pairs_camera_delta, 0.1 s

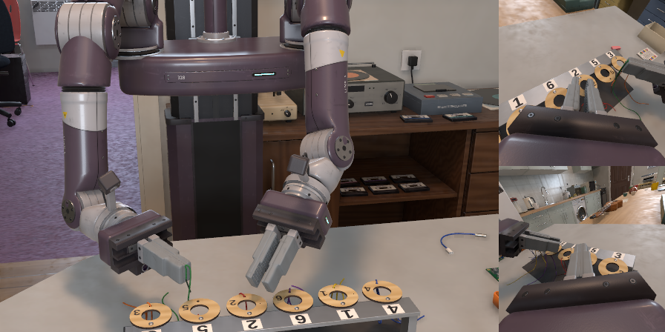R -92 137 782, 72 32 -62, -70 29 -66, 0. L 18 148 786, -44 76 -47, -85 -18 50, 14. Base. Camera 1303, 0 -94 -35

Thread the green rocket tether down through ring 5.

R: position x=+9 y=+4 z=-2 rotation rx=-2.1 ry=-0.6 rz=-0.2 grip=+1 | L: position x=+0 y=+0 z=+0 rotation rx=-0.1 ry=-0.1 rz=-0.1 | base forward=+0 left=+0 turn_left=+0.0
